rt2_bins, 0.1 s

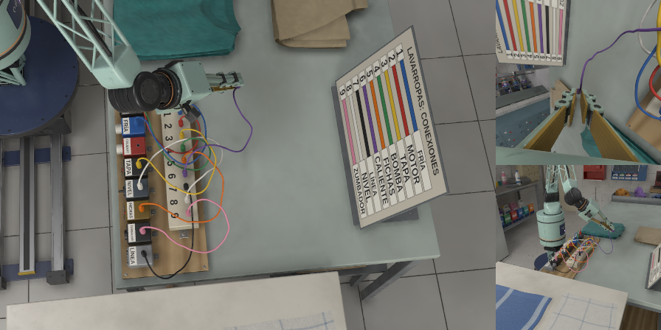R 752 -470 167, 66 35 -67, -71 -2 -71, 11. Base. Camera 644 -1233 1686, 7 33 -94, 99 -11 4

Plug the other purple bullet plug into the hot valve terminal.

0 120 125 129 116 126 137 255 128 128 128
